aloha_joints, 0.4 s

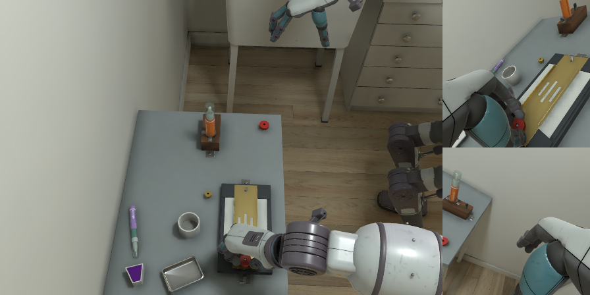R joints 144 27 -85 125 74 -97 97, 597 65 177, 0 0 -100, 100 0 0, 119, tips 21 -14 152, 30 130 154, 6 130 155. L joints 91 97 -56 96 105 -53 -19, 637 676 43, 1 0 -100, -97 25 -1, 16, tips 22 -39 152, 34 -76 154, 9 -75 154. Torso joints 281. Base. Camera 608 1097 1054, 12 -57 -81, -98 -20 0
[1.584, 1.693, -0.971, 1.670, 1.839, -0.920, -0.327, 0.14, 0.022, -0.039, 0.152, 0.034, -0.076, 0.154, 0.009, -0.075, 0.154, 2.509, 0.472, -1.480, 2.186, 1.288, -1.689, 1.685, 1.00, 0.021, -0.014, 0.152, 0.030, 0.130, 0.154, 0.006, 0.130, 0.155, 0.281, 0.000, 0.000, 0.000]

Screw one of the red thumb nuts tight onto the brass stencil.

[1.604, 1.631, -0.954, 1.556, 2.019, -1.069, -0.723, 0.01, 0.025, -0.073, 0.139, 0.031, -0.058, 0.148, 0.008, -0.060, 0.147, 2.509, 0.472, -1.480, 2.186, 1.288, -1.689, 1.684, 1.00, 0.021, -0.014, 0.152, 0.030, 0.130, 0.154, 0.006, 0.130, 0.155, 0.281, 0.000, 0.000, 0.000]
